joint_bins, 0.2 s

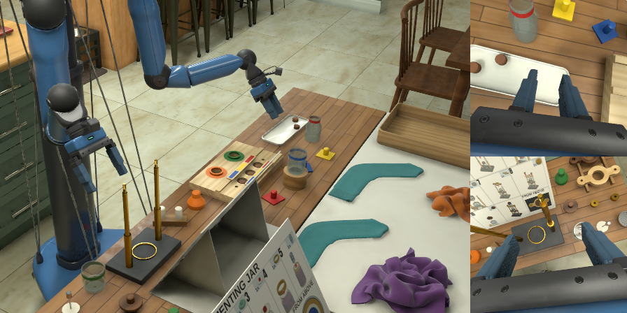R joints 40 -4 143 20 -106 159, 404 -395 275, 60 -8 -80, -13 -99 0, 94. L joints 43 1 103 25 -76 138, 479 462 104, 61 1 -79, 2 -100 0, 34. Torso joints 717. Base. Camera 1251 -1352 1133, -39 75 -53, 88 48 4

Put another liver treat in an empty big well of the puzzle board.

128 128 128 128 128 128 255 143 141 112 131 129 123 92 128 128 128 128
